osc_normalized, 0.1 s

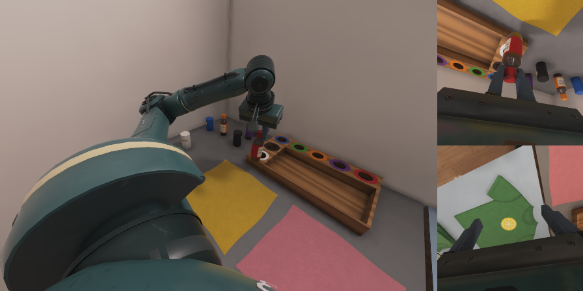R 320 -267 262, 0 0 -100, 0 100 0, 110. L 425 342 171, 37 14 -92, -35 94 0, 22. Base. Camera 78 73 422, 45 68 -58, 83 -56 0

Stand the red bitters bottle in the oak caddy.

[0.000, 0.000, 0.000, 0.000, 0.000, 0.000, -1.00, 0.107, -0.104, 0.013, -0.005, -0.003, -0.038, 0.71, 0.000, 0.000, 0.000]
